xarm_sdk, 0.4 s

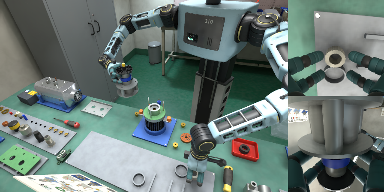R 461 -171 285, 10 99 0, -99 10 0, 41, tips 18 -29 130, 19 28 130, -19 25 130, -19 -26 130. L 492 277 35, 0 0 -100, 88 48 0, 36, tips 19 26 111, 19 -26 110, -19 -26 110, -19 26 110. Base. Camera 825 423 693, -49 -62 -61, -75 66 -8
right.set_servo_cartesian([460.6, -171.3, 285.1, 158.9, 89.9, -117.1])
right.set_gripper_position(314)
right.move_thumb(18.3, -29.3, 130.3)
right.move_index(18.6, 28.2, 130.3)
right.move_middle(-18.6, 25.0, 129.7)
right.move_ring(-18.6, -25.8, 130.3)
left.set_servo_cartesian([491.6, 277.3, 35.0, 179.8, 0.0, 118.7])
left.set_gripper_position(273)
left.move_thumb(18.6, 26.1, 110.6)
left.move_index(18.6, -26.0, 110.4)
left.move_middle(-18.6, -26.1, 110.4)
left.move_ring(-18.6, 25.7, 109.9)
base.move(0.0, 0.0, 0.0)

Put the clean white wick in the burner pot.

right.set_servo_cartesian([460.3, -171.3, 286.3, 167.3, 89.9, -108.7])
right.set_gripper_position(198)
right.move_thumb(18.1, -4.9, 123.1)
right.move_index(19.6, -9.8, 111.3)
right.move_middle(-17.6, -9.1, 112.7)
right.move_ring(-17.6, 7.2, 115.2)
left.set_servo_cartesian([490.4, 275.2, 14.1, 179.7, 0.0, 119.2])
left.set_gripper_position(271)
left.move_thumb(18.6, 25.5, 110.7)
left.move_index(18.6, -26.2, 110.5)
left.move_middle(-18.6, -26.6, 110.4)
left.move_ring(-18.6, 25.8, 110.4)
base.move(-0.1, 0.1, 0.0)
